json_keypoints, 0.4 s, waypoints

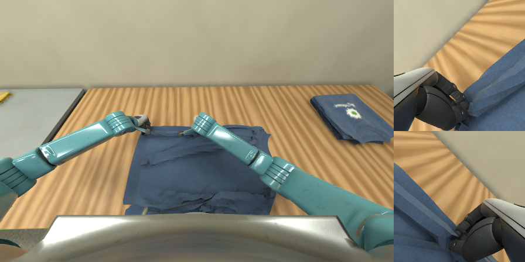R 509 -6 35, 1 0 -100, 100 2 1, 2, tips 15 41 123, 19 58 125, 5 57 125. L 509 252 38, 0 0 -100, -100 -2 0, 0, tips 12 -43 122, 23 -53 125, 2 -54 125. Base. Head 0 55. Camera 129 0 585, 57 0 -82, 0 -100 0
{"right": {"points": [507.9, -5.4, 155.4, 497.7, -6.0, 35.3, 519.4, -5.5, 35.5], "thumb": [15.2, 40.6, 122.8], "index": [18.9, 57.6, 124.9], "middle": [5.0, 56.9, 125.0]}, "left": {"points": [508.9, 252.1, 158.3, 499.0, 251.4, 38.3, 519.0, 251.9, 38.3], "thumb": [12.1, -43.4, 122.0], "index": [22.9, -52.6, 125.0], "middle": [2.1, -54.5, 125.3]}, "base": [0.0, 0.0, 0.000], "head": [0.001, 0.961]}

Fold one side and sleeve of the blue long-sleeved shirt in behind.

{"right": {"points": [498.8, -5.3, 152.9, 489.5, -5.8, 32.9, 509.5, -5.3, 33.0], "thumb": [19.0, 67.3, 109.6], "index": [19.4, 37.4, 115.9], "middle": [5.1, 46.1, 119.8]}, "left": {"points": [501.5, 252.9, 153.6, 491.5, 252.3, 33.6, 511.5, 252.7, 33.6], "thumb": [19.0, -69.5, 108.9], "index": [19.1, -33.4, 115.4], "middle": [4.3, -43.0, 119.5]}, "base": [-0.1, -0.2, 0.000], "head": [-0.001, 0.961]}
